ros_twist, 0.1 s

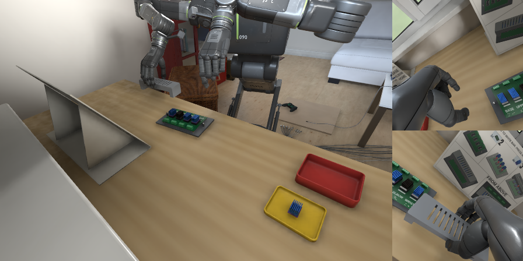R 429 -317 112, 0 0 -100, 99 -14 0, 46, tips 16 17 124, 21 77 125, 4 78 125, -12 77 121, -27 75 110. L 535 -38 193, -1 0 -100, -100 3 1, 24, tips 15 -19 124, 15 -73 125, 6 -43 75, -10 -40 66, -22 -39 60. Camera 1060 177 430, -70 -38 -60, -41 91 -8

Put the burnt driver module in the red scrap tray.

right_twist: {linear: {x: 0.000, y: 0.000, z: 0.000}, angular: {x: 0.00, y: 0.00, z: 0.00}}
right_gripper: {position: 0.031}
right_thumb: {thumb_x: 0.000, thumb_y: 0.000, thumb_z: 0.000}
right_index: {index_x: 0.000, index_y: 0.000, index_z: 0.000}
right_middle: {middle_x: 0.000, middle_y: 0.000, middle_z: 0.000}
right_ring: {ring_x: 0.000, ring_y: 0.000, ring_z: 0.000}
right_little: {little_x: 0.000, little_y: 0.000, little_z: 0.000}
left_twist: {linear: {x: -0.015, y: -0.184, z: -0.155}, angular: {x: 0.03, y: 0.02, z: -0.18}}
left_gripper: {position: 0.024}
left_thumb: {thumb_x: 0.000, thumb_y: 0.000, thumb_z: 0.000}
left_index: {index_x: 0.000, index_y: 0.000, index_z: 0.000}
left_middle: {middle_x: 0.000, middle_y: 0.000, middle_z: 0.000}
left_ring: {ring_x: 0.000, ring_y: 0.000, ring_z: 0.000}
left_little: {little_x: 0.000, little_y: 0.000, little_z: 0.000}
